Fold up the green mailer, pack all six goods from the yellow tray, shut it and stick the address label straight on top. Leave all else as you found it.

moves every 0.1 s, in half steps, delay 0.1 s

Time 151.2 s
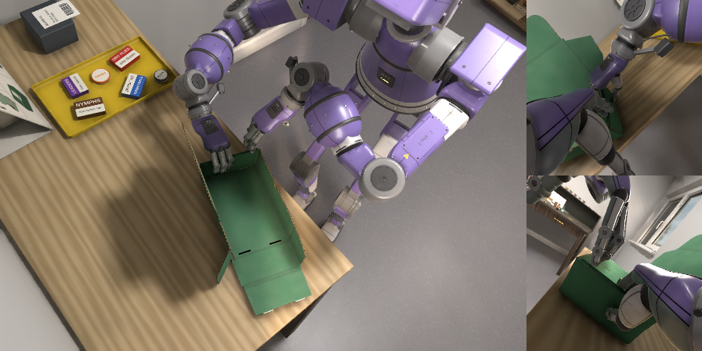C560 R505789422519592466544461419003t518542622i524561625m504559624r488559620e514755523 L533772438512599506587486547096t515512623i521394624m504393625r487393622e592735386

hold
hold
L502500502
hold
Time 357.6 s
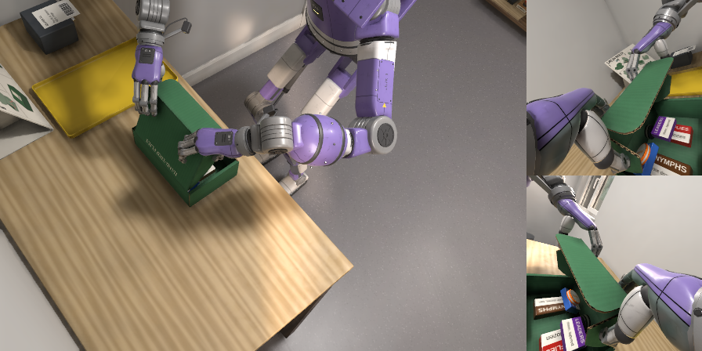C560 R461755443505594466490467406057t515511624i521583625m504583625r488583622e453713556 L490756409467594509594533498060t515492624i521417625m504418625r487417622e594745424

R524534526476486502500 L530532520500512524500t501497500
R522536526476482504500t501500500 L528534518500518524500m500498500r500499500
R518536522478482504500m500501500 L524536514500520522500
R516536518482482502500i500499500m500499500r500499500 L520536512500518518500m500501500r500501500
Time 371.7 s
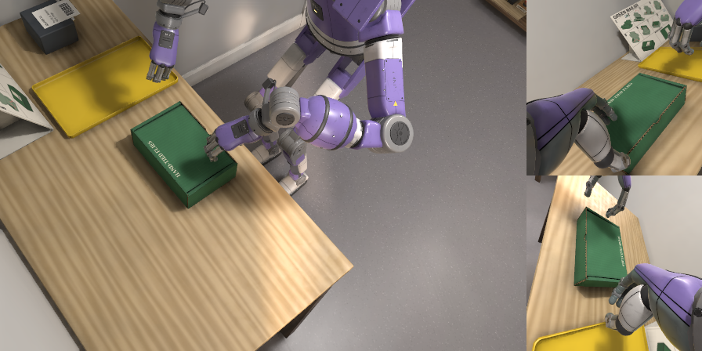C560 R459763478469594515505517402023t515530623i521566625m504569625r487571622e452695564 L506767423492598516594501534060t515491624i521416626m504416625r488415622e604744425

R472496536514474520500
R470500540514474522500e502484526
R472504544514474522500
R470506548516474520500
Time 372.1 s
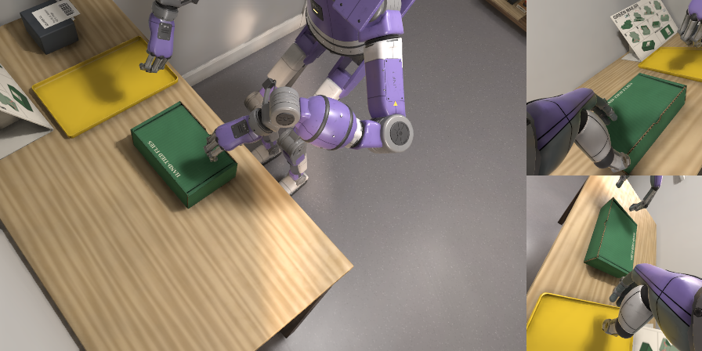C560 R452762486451586516521529407031t515524624i521570625m504570626r487571622e452692570 L506767423492598516594501534060t515491624i521416626m504416625r488415622e604744425

R468508552516474522500
R466510556514474522500
R466510554514474520500
R466512556516474522500e510502546
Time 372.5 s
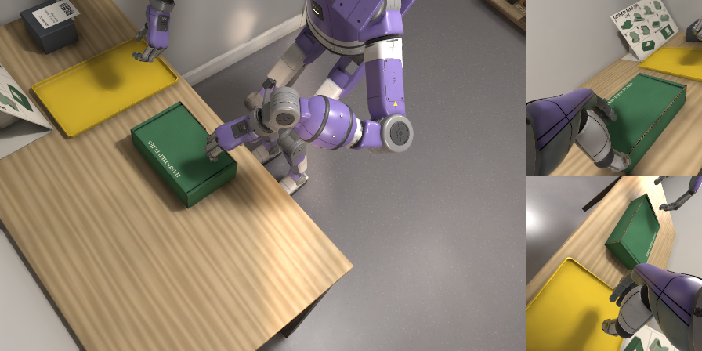C560 R444763497435575513533543416031t515524624i521570625m504570626r487571622e454692579 L506767423492598516594502534060t515491624i521416626m504416625r488415622e604744425

R468510554514474522500
R468510552514474520500e512520552
R466512554514474520500
R466512556514474522500
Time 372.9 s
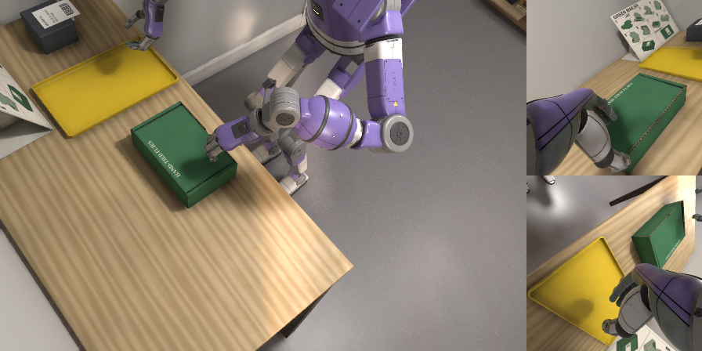C560 R436765509422562505541558429031t515524624i521570625m504570626r487571622e456694590 L506767423492598516594502534060t515491624i521416626m504416625r488415622e604744425

R466510556514474522500e526528558
R466510554514474522500
R464512556516474522500
R464510554514474520500e534524552
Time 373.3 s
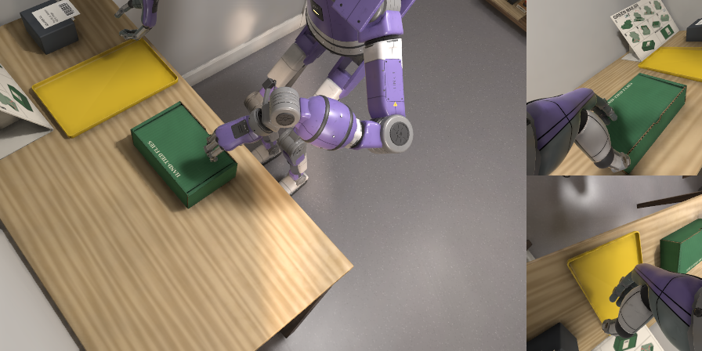C560 R428767521413548494543571445031t515524624i521570625m504570626r487571622e462700603 L506767423492598516594501534060t515491624i521416626m504416625r488415622e604744425

R464510558514474522500
R464510560514474522500
R464510556514474522500
R464512556514474522500
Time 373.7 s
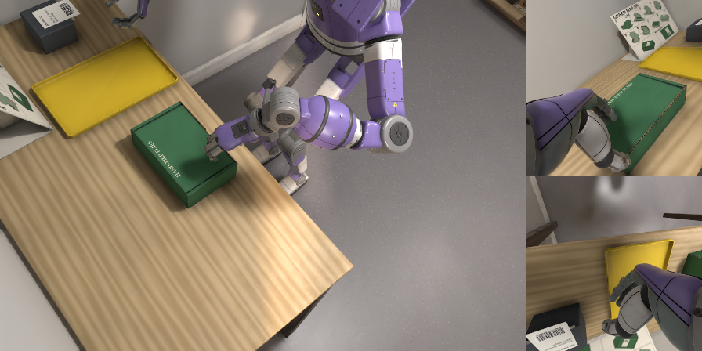C560 R420769533408535480540583461031t515524624i521570625m504570626r487571622e469704615 L506767423492598516594502534060t515491624i521416626m504416625r488415622e604744425

R464510556516474522500
R464510556514474522500
R462510556514474522500
R462510558514472522500
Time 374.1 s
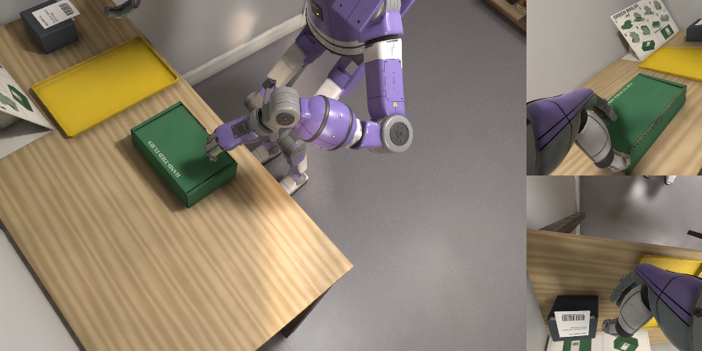C560 R412771544409523465532592478031t515524624i521570625m504570626r487571622e478707624 L506767423492598516594502534060t515491624i521416626m504416625r488415622e604744425

R462510556514472522500
R460514548514474522500
R456520536516474522500
R452532508516474522500
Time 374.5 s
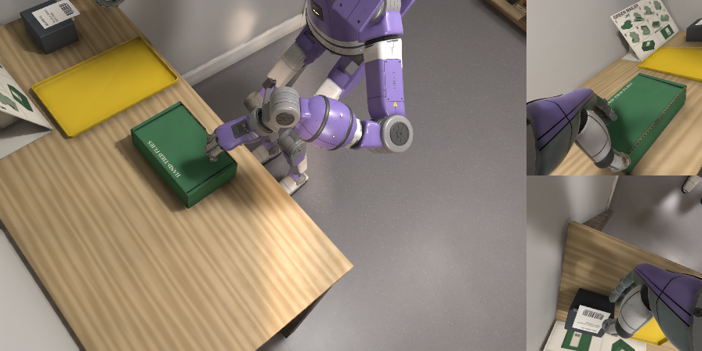C560 R403773555415512449518598493031t515524624i521570625m504570626r487571622e483707628 L506767423492598516594502534060t515491624i521416626m504416625r488415622e604744425

R450542486514476520500
R468532482508484510500
hold
hold
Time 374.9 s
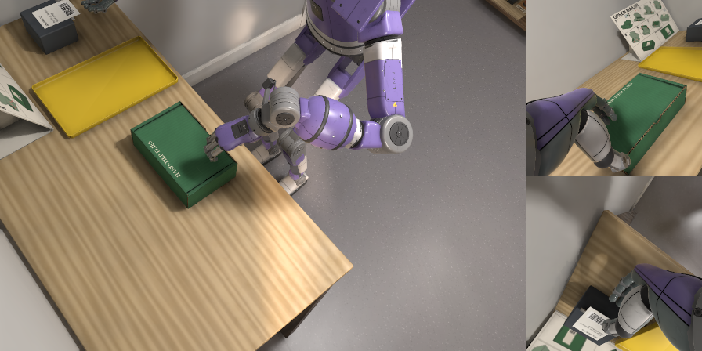C560 R394780554424507436506600504031t515524624i521570625m504570626r487571622e475708621 L506767423493598516594501534060t515491624i521416626m504416625r488415622e604745425

hold
R488502486
R476502474
R476502474
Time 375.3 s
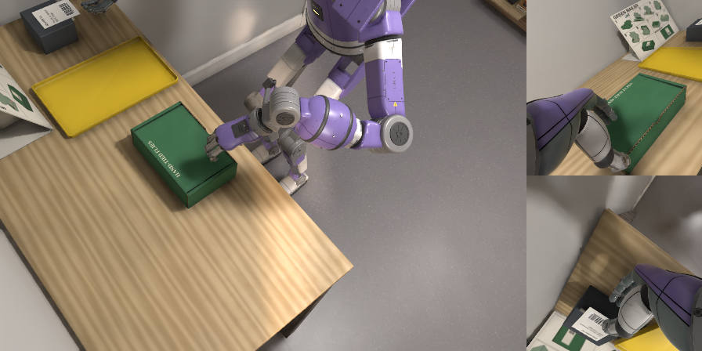C560 R394780553424507436506600504031t515524624i521570625m504570626r487571622e474708620 L506767423492598516594502534060t515491624i521416626m504416625r488415622e604744425

R480502482
R480502484
R482502486
R488500490
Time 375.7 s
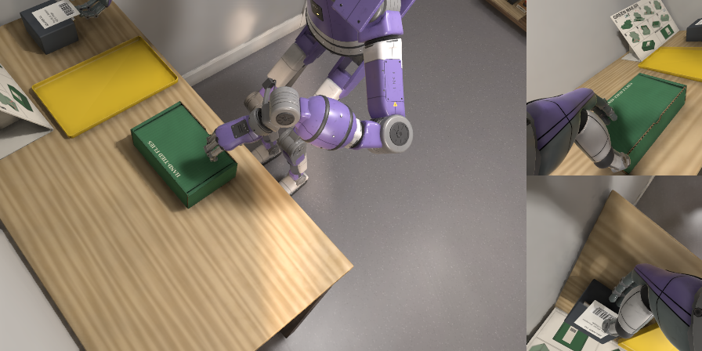C560 R389781548424507436506600504031t515524624i521570625m504570626r487571622e469708615 L506767423493598516594501534060t515491624i521416626m504416625r488415622e604744425

hold
hold
Rt500504500i500497500m500497500r500496500
Rt500506500i500495500m500495500r500494500
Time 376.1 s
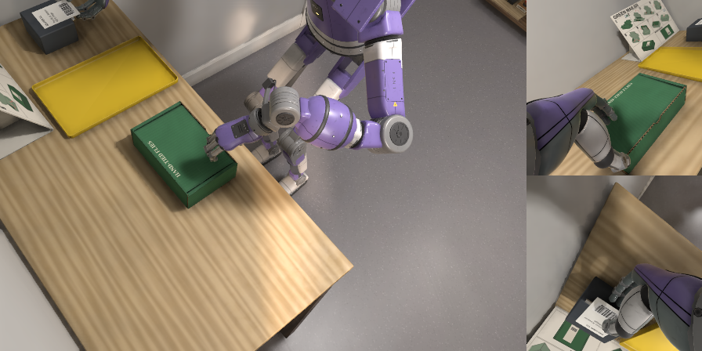C560 R387781547424507436506600504031t515524624i521570625m504570626r487571622e468708613 L506767423492598516594501534060t515491624i521416626m504416625r488415622e604744425

Rt500506500m500494500r500494500
Rt500505500i500495500m500494500r500494500
Rt500504500i500495500m500494500r500494500
Rt500504500i500495500m500494500r500494500
